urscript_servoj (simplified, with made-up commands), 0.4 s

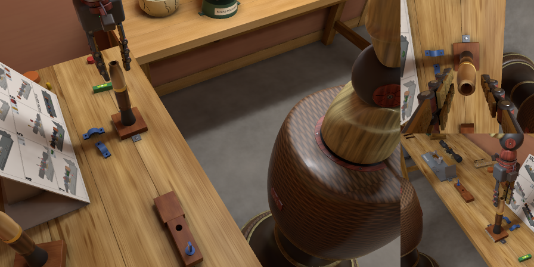R joints 35 13 26 85 0 56 46, 513 -339 1081, -1 1 -100, -99 -16 1, 43. Torso joints 261. Camera 521 362 1632, -19 -60 -77, -95 32 -1
servoj([0.6139, 0.2240, 0.4531, 1.4896, 0.0003, 0.9810, 0.8009])
rq_move(172)
set_torso([0.261])

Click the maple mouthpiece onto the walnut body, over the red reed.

servoj([0.6135, 0.2161, 0.4416, 1.4852, 0.0004, 1.0065, 0.8012])
rq_move(94)
